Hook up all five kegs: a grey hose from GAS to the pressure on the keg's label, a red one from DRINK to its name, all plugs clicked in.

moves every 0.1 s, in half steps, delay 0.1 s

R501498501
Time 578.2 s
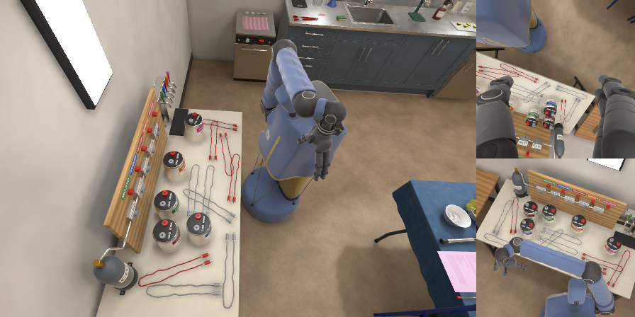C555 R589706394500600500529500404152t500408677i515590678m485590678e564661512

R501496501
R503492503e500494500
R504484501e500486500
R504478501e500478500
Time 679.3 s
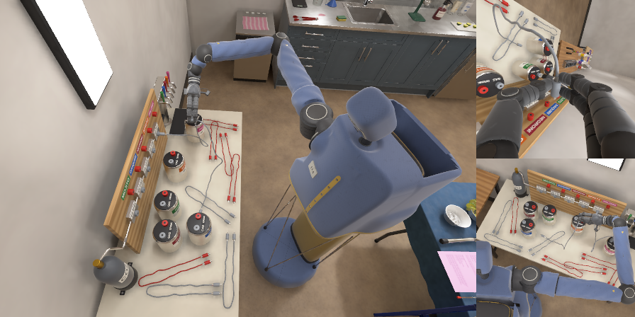C555 R455731472497553415510416447010t500483676i515514678m485517678e570684569

R504406538496520493500
R504414533497518494500
R504420530497516494500e524500505
R504424524496516496500e523506503
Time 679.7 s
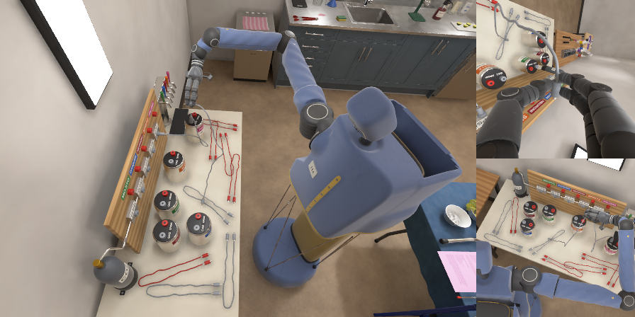C555 R455712481487552415498415448010t500483676i515514678m485517678e579682571

R504430518497514497500
R504438513497514497500
R504444507499512496500
R504452504499510496500
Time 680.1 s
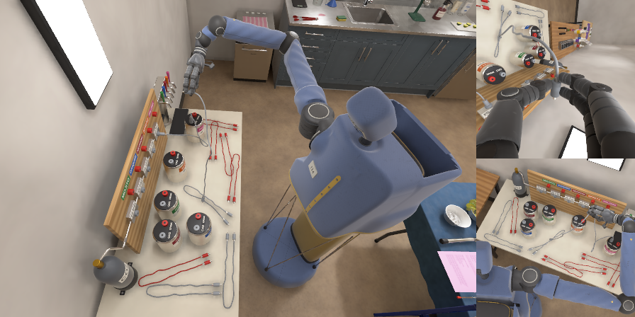C555 R455698485479550416490414450010t500483676i515514678m485517678e584682571

R503460503497510497500
R503474500499506499500
hold
hold
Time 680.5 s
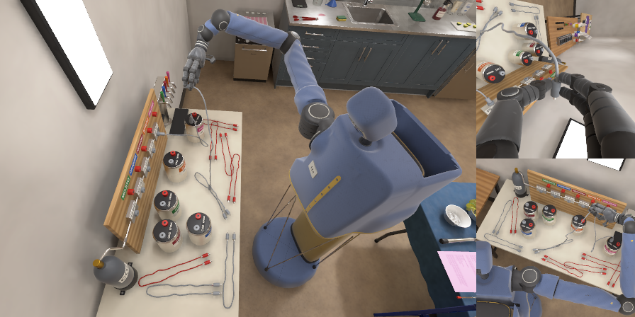C555 R455691486476550417486414452010t500483676i515514678m485517678e585682571

hold
hold
hold
hold
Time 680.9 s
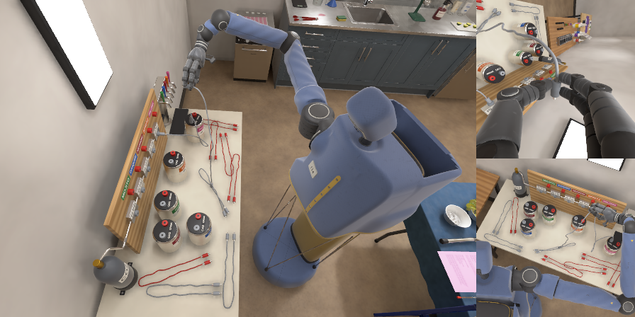C555 R455691486476550417486414452010t500483676i515514678m485517678e585682571

hold
hold
hold
hold
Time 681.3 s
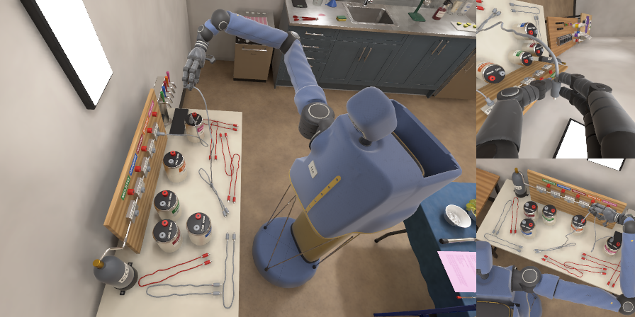C555 R455691486476550417486414452010t500483676i515514678m485517678e585682571

hold
R506480503
R508462506
R510454507
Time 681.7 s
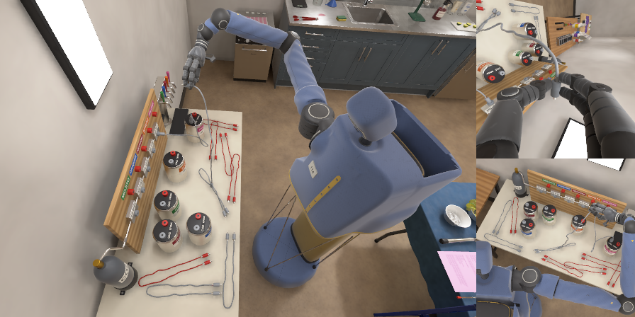C555 R455689487476550417486414452010t500483676i515514678m485517678e585682571

R508454506
R507452507e480504500
R507454507
R508454506
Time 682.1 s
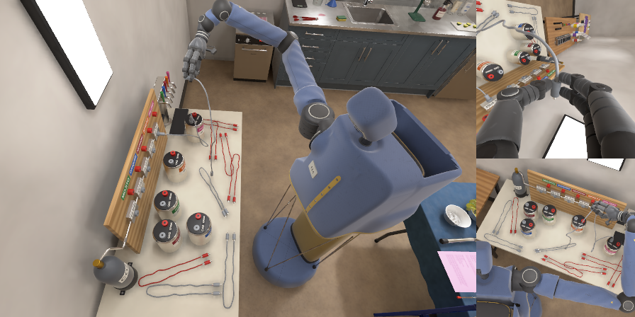C555 R456680489476550417486414452010t500483676i515514678m485517678e582682571

R508454506e492484500
R508454506e496474499
R508458506e494476497
R507472502e499484499
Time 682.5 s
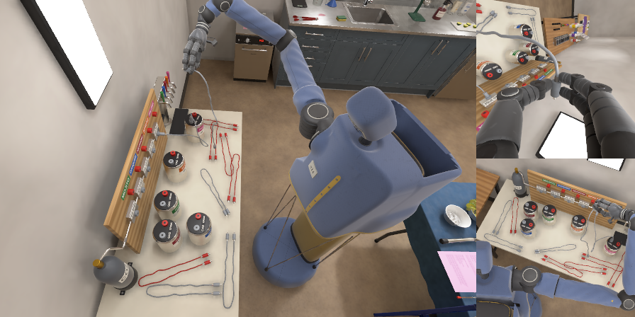C555 R457672490476550417486414452010t500483676i515514678m485517678e579680571

Re503492500
hold
hold
hold
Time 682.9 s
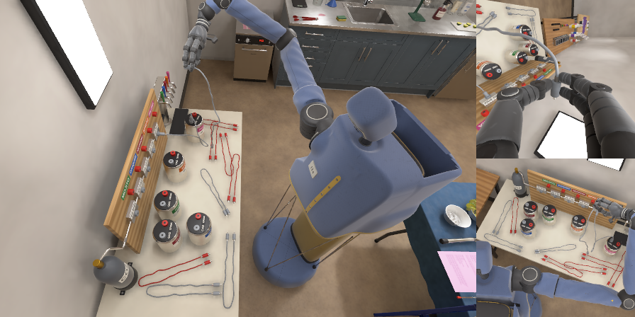C555 R457669491476550417486414452010t500483676i515514678m485517678e579678570

hold
hold
R504496496
hold
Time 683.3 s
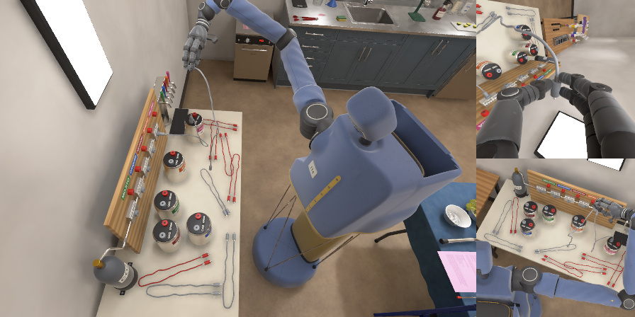C555 R457669491476550417486413452010t500483676i515514678m485517678e579678570

hold
hold
hold
hold
